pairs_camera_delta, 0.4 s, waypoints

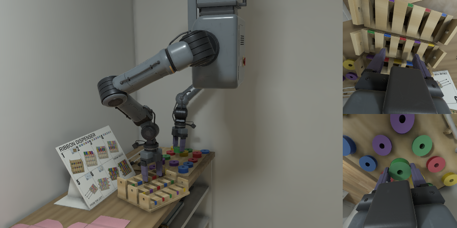R 42 200 2001, -7 99 13, -57 -14 81, 56. L -86 281 1551, 3 98 20, -69 17 -71, 76. Base. Camera 677, -3 -98 -20

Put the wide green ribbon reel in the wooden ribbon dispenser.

R: position x=-38 y=-7 z=-112 rotation rx=-15.6 ry=-7.5 rz=+18.1 grip=-10 | L: position x=+0 y=-27 z=+22 rotation rx=-5.6 ry=-21.0 rz=-8.9 grip=-32 | base forward=+0 left=+0 turn_left=+0.0
